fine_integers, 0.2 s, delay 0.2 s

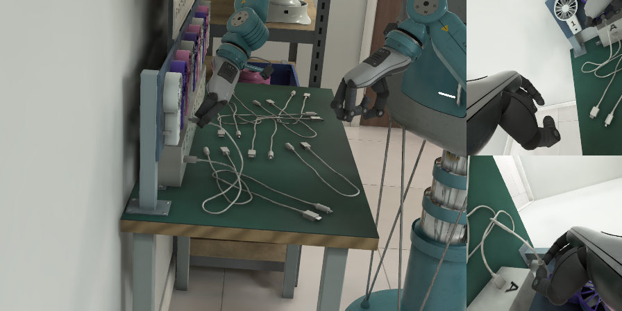R 628 -131 134, 44 -26 -86, 50 87 0, 1, tips 18 35 107, 19 56 108, 6 45 62. L 446 138 210, 0 0 -100, -100 0 0, 13, tips 18 -27 106, 17 -67 107, 6 -43 75. Base. Camera 1181 1011 605, -45 -80 -39, -88 46 6
62814,-13128,13381,6746,25257,-1875,99,1792,3476,10683,1853,5646,10788,640,4506,6211,44589,13805,21042,22221,-22204,-6,1341,1775,-2666,10609,1744,-6677,10739,621,-4338,7453,0,0,0

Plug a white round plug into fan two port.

62992,-13247,13298,6237,25904,-1666,0,1899,4643,10073,2054,4552,10162,637,4573,6135,44588,13798,21043,22221,-22202,-8,1340,1741,-2708,10612,1740,-6683,10743,617,-4373,7426,0,0,0
